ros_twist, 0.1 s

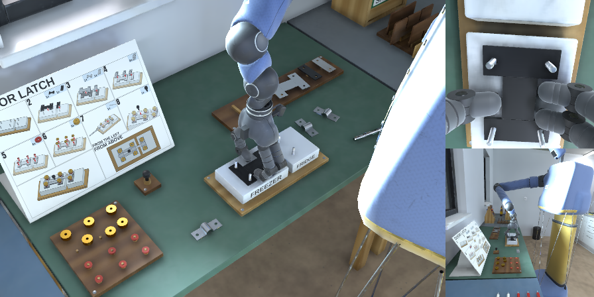R 488 -138 51, 0 1 -100, -94 35 0, 34, tips 0 -29 159, 15 28 161, -15 27 160. Base. Camera 48 766 1111, 36 -61 -71, -86 -52 1

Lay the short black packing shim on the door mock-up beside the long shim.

twist: {linear: {x: -0.004, y: 0.001, z: 0.044}, angular: {x: 0.00, y: 0.00, z: 0.00}}
gripper: {position: 0.034}
thumb: {thumb_x: 0.000, thumb_y: 0.000, thumb_z: 0.000}
index: {index_x: 0.000, index_y: 0.000, index_z: 0.000}
middle: {middle_x: 0.000, middle_y: 0.000, middle_z: 0.000}
cmd_vel: {linear: {x: 0.000, y: 0.000}, angular: {z: 0.00}}
